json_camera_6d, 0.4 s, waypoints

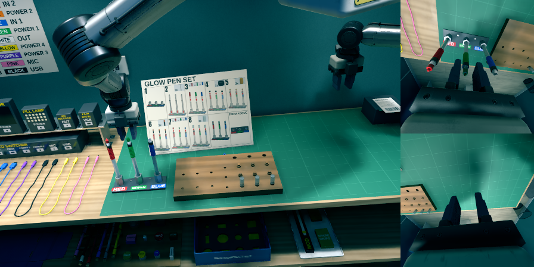R 496 -171 1098, 10 82 56, 99 -13 2, 32. L -236 2 1035, 10 82 56, 100 -8 -5, 27. Base. Camera 770, -9 -82 -56
{"right": {"position": [0.496, -0.171, 1.098], "rotation": [-0.090, -0.554, 0.828, 0.991, -0.130, 0.021], "gripper": 0.032}, "left": {"position": [-0.236, 0.002, 1.035], "rotation": [-0.005, -0.560, 0.828, 0.995, -0.084, -0.051], "gripper": 0.027}, "base": [0.000, 0.000, 0.000]}

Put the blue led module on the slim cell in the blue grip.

{"right": {"position": [0.495, -0.171, 1.098], "rotation": [-0.090, -0.553, 0.828, 0.991, -0.129, 0.021], "gripper": 0.032}, "left": {"position": [-0.173, -0.033, 1.042], "rotation": [-0.005, -0.561, 0.828, 0.995, -0.083, -0.051], "gripper": 0.027}, "base": [0.000, 0.000, 0.000]}
